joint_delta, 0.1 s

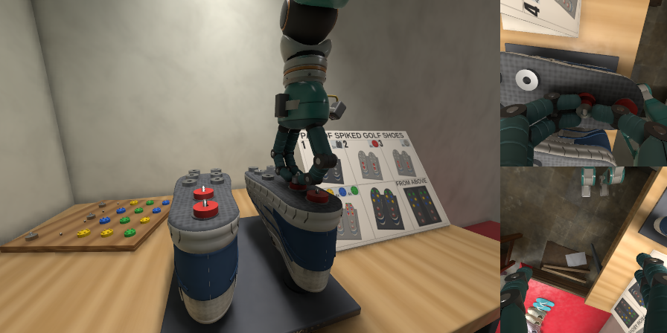R joints 106 60 -48 105 110 -114 -14, 412 -151 347, 0 0 -100, 1 100 0, 126, tips 0 -75 146, 12 74 147, -12 74 147. L joints 154 -20 147 119 73 70 -169, 409 201 178, -1 1 -100, -42 -91 0, 10, tips 0 17 129, 12 -11 131, -12 -10 131. Torso joints 456. Base. Head 46 11. Camera 171 67 256, 68 70 -19, 72 -70 0

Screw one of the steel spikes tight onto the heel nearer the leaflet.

R500500500500500500499500 L499500500498500500502490t500496498i500506497m500504498
